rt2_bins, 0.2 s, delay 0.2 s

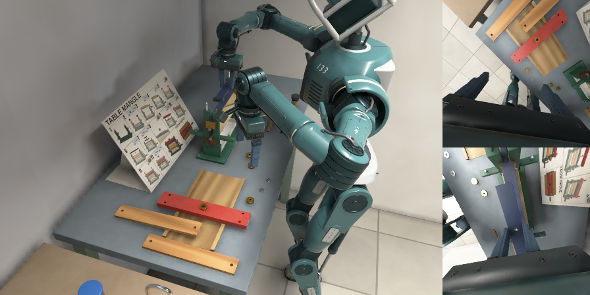R 419 -178 251, 0 -1 -100, 96 -26 0, 28. L 337 291 305, 1 0 -100, 34 -94 0, 110. Base. Camera 350 1136 952, 5 -79 -61, -100 -7 0

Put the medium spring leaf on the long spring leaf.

0 129 129 119 128 128 128 219 128 128 128 128 128 128 0 128 128 128
